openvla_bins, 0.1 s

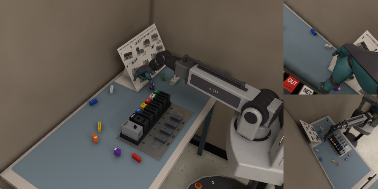R 5 -69 1611, -3 77 64, -87 -34 36, 61, tips 15 -7 122, 16 101 119, 6 36 87, -9 31 78, -19 32 71. Base. Camera 1142, 1 -76 -65

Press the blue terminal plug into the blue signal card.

112 131 129 132 114 120 129 128 131 128 129 125 129 128 128 128 128 128 128 128 128 128 128 128 128
